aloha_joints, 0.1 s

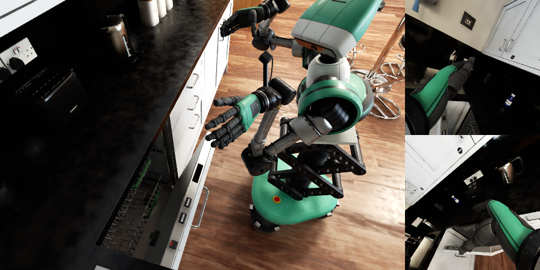R joints 90 25 -32 128 56 -84 117, 437 55 1213, 11 94 -31, 99 -12 -3, 96, tips 15 -12 123, 21 106 124, 4 106 125, -13 107 122, -28 104 102. L joints 57 23 26 139 -16 -97 59, 440 492 1197, 92 25 -29, 14 -92 -36, 28, tips 60 -101 77, 26 -139 102, 4 -149 106, -17 -142 101, -39 -118 91. Torso joints 148. Camera 334 908 1610, 18 -64 -75, -96 -27 0
[0.989, 0.393, 0.448, 2.434, -0.271, -1.685, 1.031, 0.30, 0.060, -0.101, 0.077, 0.026, -0.139, 0.102, 0.004, -0.149, 0.106, -0.017, -0.142, 0.101, -0.039, -0.118, 0.091, 1.579, 0.439, -0.564, 2.238, 0.986, -1.469, 2.046, 1.00, 0.015, -0.012, 0.123, 0.021, 0.106, 0.124, 0.004, 0.106, 0.125, -0.013, 0.107, 0.122, -0.028, 0.104, 0.102, 0.148]

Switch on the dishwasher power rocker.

[0.987, 0.393, 0.449, 2.434, -0.271, -1.684, 1.032, 0.00, 0.047, -0.072, 0.089, 0.016, -0.068, 0.128, 0.004, -0.062, 0.106, -0.013, -0.067, 0.109, -0.033, -0.075, 0.101, 1.578, 0.440, -0.565, 2.238, 0.985, -1.468, 2.046, 1.00, 0.015, -0.012, 0.123, 0.021, 0.106, 0.124, 0.004, 0.106, 0.125, -0.013, 0.107, 0.122, -0.028, 0.104, 0.102, 0.148]
